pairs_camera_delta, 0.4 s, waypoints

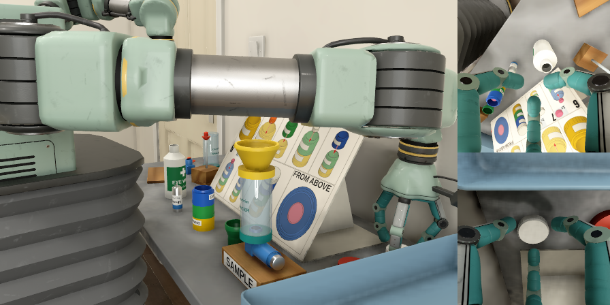R 297 156 735, -6 96 25, -100 -8 5, 52, tips 0 -34 146, 29 17 147, -29 17 147. L -150 -80 991, 1 97 22, -16 -22 96, 28, tips 0 22 132, 19 -11 132, -19 -11 132. Base. Camera 340, 0 -98 -22

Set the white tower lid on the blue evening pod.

R: position x=+0 y=+7 z=+2 grip=-1 thumb thumb_x=+0 thumb_y=+2 thumb_z=+0 index index_x=-1 index_y=-1 index_z=+0 middle middle_x=+1 middle_y=-1 middle_z=+0 | L: position x=+0 y=+0 z=+0 grip=-1 thumb thumb_x=+0 thumb_y=+0 thumb_z=+0 index index_x=+0 index_y=+0 index_z=+0 middle middle_x=+0 middle_y=+0 middle_z=+0 | base forward=+0 left=+0 turn_left=+0.0
